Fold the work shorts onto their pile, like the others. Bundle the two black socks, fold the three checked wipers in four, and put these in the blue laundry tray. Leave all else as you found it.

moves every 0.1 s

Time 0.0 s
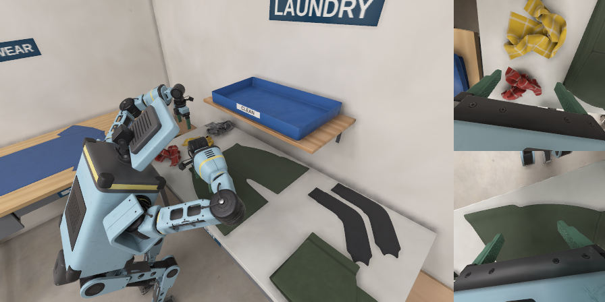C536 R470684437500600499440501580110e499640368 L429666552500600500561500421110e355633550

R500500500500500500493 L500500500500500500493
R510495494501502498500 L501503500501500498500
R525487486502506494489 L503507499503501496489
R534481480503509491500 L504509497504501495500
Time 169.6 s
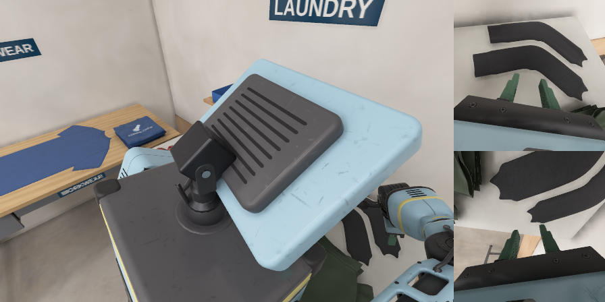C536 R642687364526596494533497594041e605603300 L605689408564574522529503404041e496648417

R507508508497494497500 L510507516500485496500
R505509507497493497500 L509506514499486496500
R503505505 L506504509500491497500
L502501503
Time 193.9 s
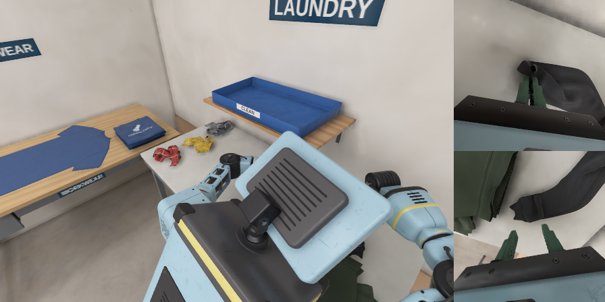C536 R624683375505600498517501599050e618627299 L602707445547585521561485422005e500663446

R497500498500485501500 L486500499498500501500
R498500499500485501500 L483501498497500501500
R498500499500485501500 L479500497496501500500
R498500499500485501500e500498498 L475500497496501500500
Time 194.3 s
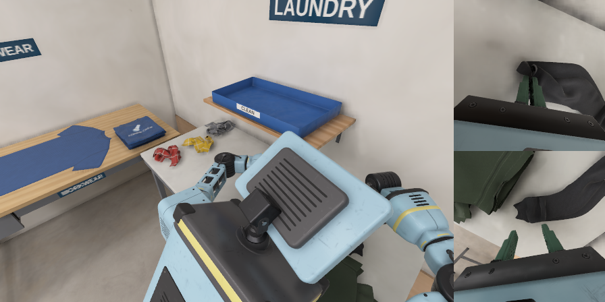C536 R623683375504600500493501600050e619628298 L594707445547586517561482423005e493664449

R498500498500485501500 L471500496496501500500
R498500499500485501500 L468501496496500500500e469498507
R498500499499485502500 L465501496496500500500
R498500499499485502500 L462500495496501501500
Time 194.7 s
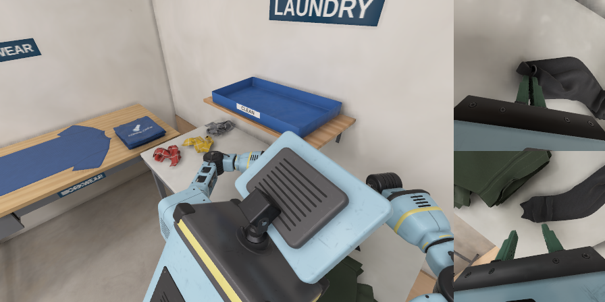C536 R622683374502600500471501596050e620628297 L580707443548587512560478423005e479663452

R498500498500486501500 L459501494496501501500
R498500498500487501500 L460500495496500500500
R499500499500491501500 L475500497
L492500499
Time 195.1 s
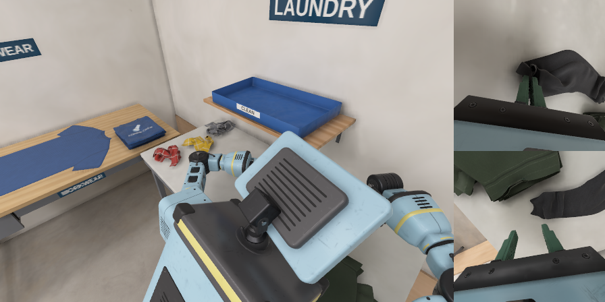C536 R621683373500600500454500589050e620630297 L565707442547588508560474424005e464663453

hold
hold
hold
hold
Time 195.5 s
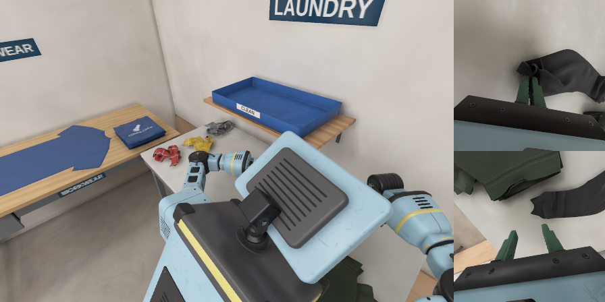C536 R621683373500600500453500588050e620630297 L565707441547588508560474424005e464663453

B498502500
B494506500
B488513500
B482519500
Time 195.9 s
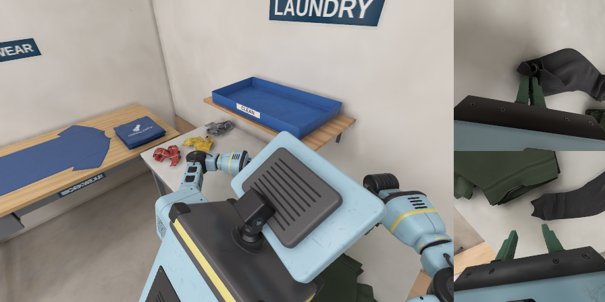C536 R616683374499600500453500588050e617630297 L560707442547588508560475424005e460663454

B477524501
B472528501
B469532501
B468534500
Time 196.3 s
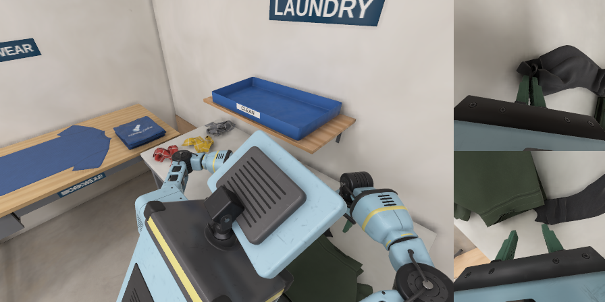C536 R598683377499600500453500588050e600630300 L542707445547588508560475424005e443663456

B468534500
B468533501
B470531501
B473527500
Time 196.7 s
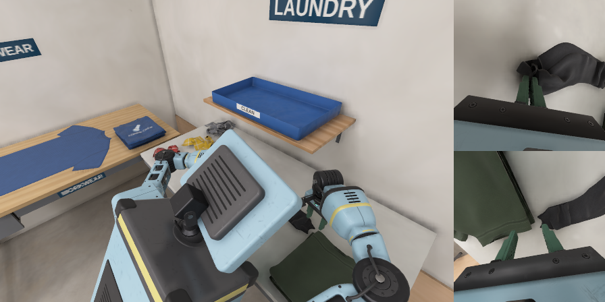C536 R578683380500600500453500588050e580630303 L522707447547588508560474425005e423663459

B478523500
B483518501
B489512500
hold
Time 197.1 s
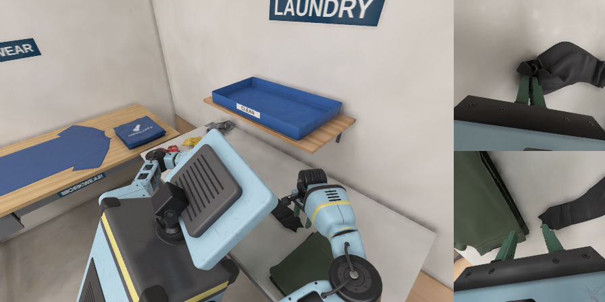C536 R568683381500600500453500588050e568630304 L512707449547588508560474425005e411663460

B499502500
B500504501
B500509500
B500514500
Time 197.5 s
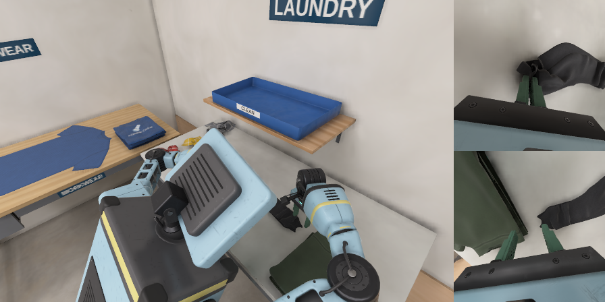C536 R568683382499600500453500588050e567630306 L511707450547588508561475425005e410663462

B500518500
B500522500
B500525500
B500528500
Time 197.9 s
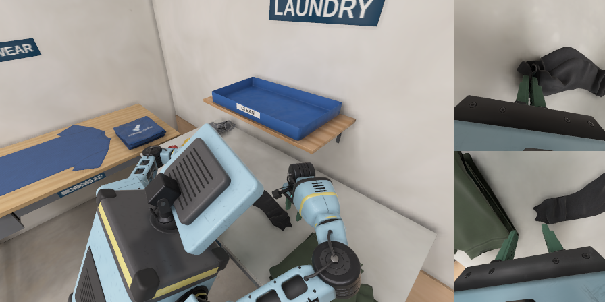C536 R561683391500600500453500588050e561630313 L505707459547588508561475425005e404663469

B500530500
B500532500
B500534500
B500536500
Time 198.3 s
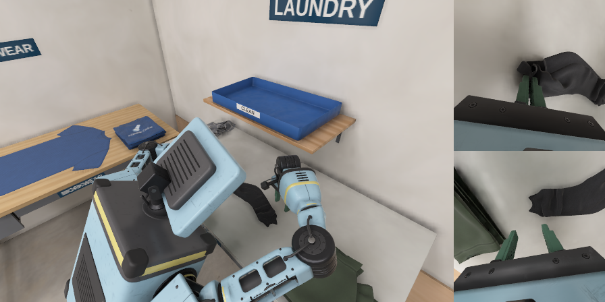C536 R552683402499600500453500588050e553630324 L496707470547588508561475425005e396663480

B500537500
B500538500
B500538500
B500537500
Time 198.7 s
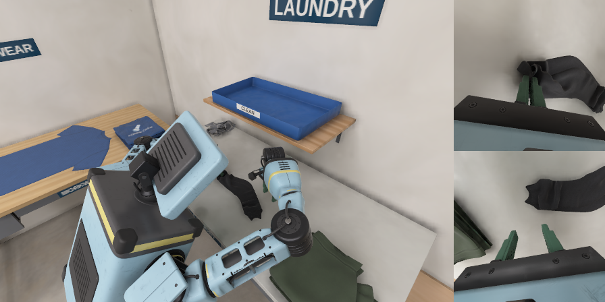C536 R541683415500600500453500588050e542630337 L485707483547588508560474425005e385663493

B500536500
B500535500
B500533500
B500531500
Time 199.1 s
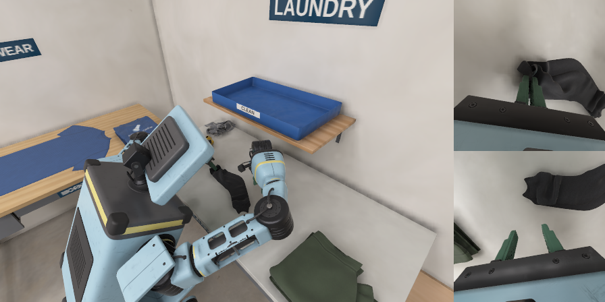C536 R532683427500600500453500588050e533630349 L475707495547588508560474425005e376663505

B499529500
B499526500
B500522500
B501518500
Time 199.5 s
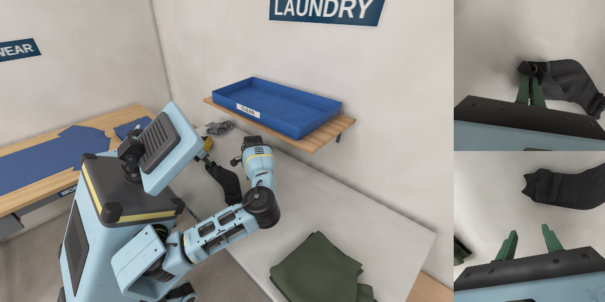C536 R525683436500600500453500588050e525630358 L468707503547588508560474425005e368663514

B500515500
B500511500
B500507500
hold
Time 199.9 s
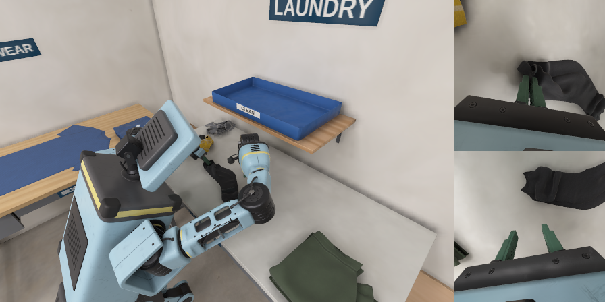C536 R522683439500600500453500588050e522630362 L466707507547588508560474425005e365663518

hold
hold
R500500500
hold
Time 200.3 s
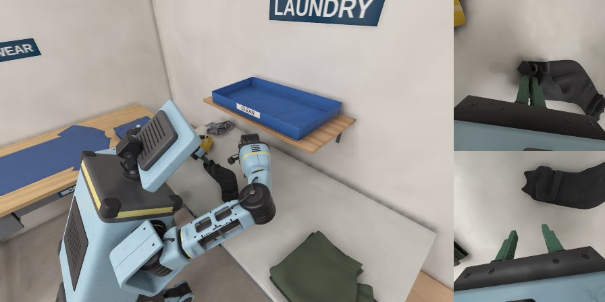C536 R523683439500600500453500588050e522630362 L466707506547588508561474425005e365663518

hold
hold
R488510497500505500510 L498505502505500504507
R476521494500510500514 L495510505510500507525
R471526493500512500500 L492508509507500505500
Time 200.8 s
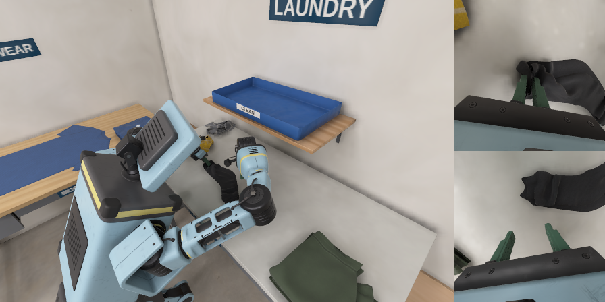C536 R517687438500600500459500591064e523631361 L465709508543589514561483423020e367663518

R471524496500511500500 L490502512503501502521
R475521498500509500500 L488499513501505502500
R482517498501507501500 L488496512501509502500
R487513498502506501500 L488489510502512503500
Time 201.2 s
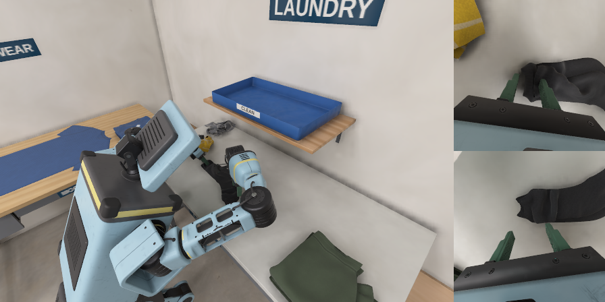C536 R507696437500600500472500596064e523633361 L461710512541590515558487419041e362663518

R490511499503505501503 L488482508503515504505
R491510499503504501500 L487477507503516504500
R492509499502504501500 L486474506503516504500
R494508500502504501500 L485472506503516505500
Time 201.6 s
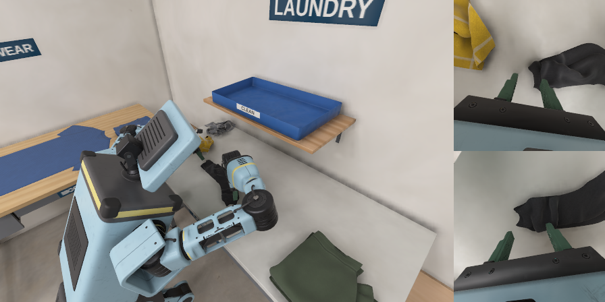C536 R502701436499600505480495598067e524635360 L455700516538592509536495407046e358658518

R495507500503504501500 L485473506503516505503
R496507499503504500500e501500498 L485477507502516503500e492488499
R496508499502503500500e500499499 L485481507502516503500
R497507500 L484483508501517502500
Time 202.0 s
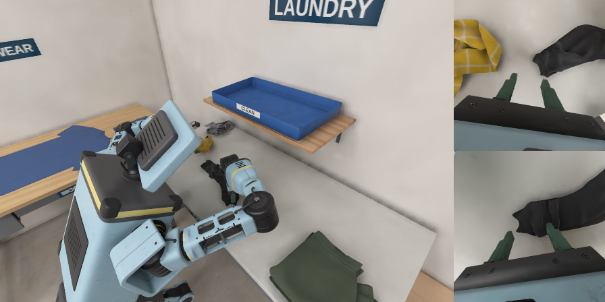C536 R501704436499600508485492599067e525636359 L449690519535594505515499401049e354654517

R498507500 L485484509500517500500
R498508499 L485485509500517500500
R497508499 L484486508500517500500
R498507499 L483486508500517500500
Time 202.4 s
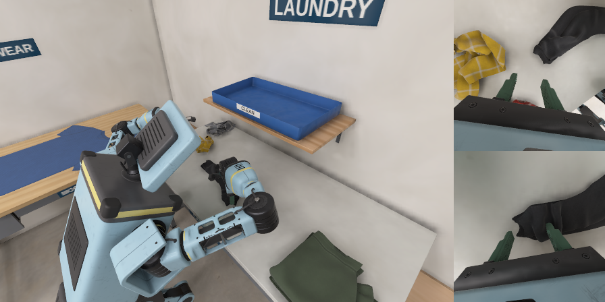C536 R499708436499600509485491599067e525638360 L441683523534594495486500401049e349653516

R498506500 L483487509500517500500
R498506500 L482488510500517500500
R498506500 L482490511500517500500
R499506499 L482490511500516500500
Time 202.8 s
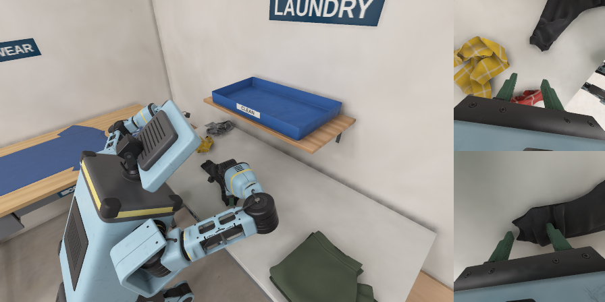C536 R499710436499600509485491599067e525639360 L433677527532594486461500408049e346652516

R500505500 L483492510500515500500
R500503500 L489495506501510500500
hold
hold
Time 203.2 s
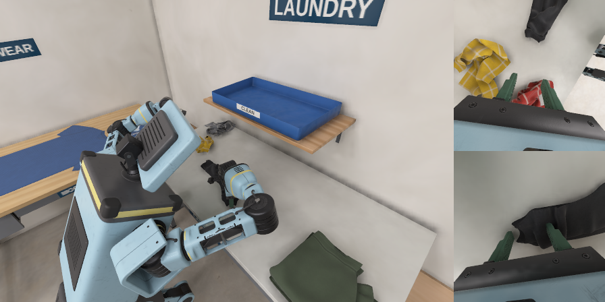C536 R498712436499600509485491599067e525640360 L428675530529594482447500415049e345652515

hold
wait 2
R501500500
L501500500
hold
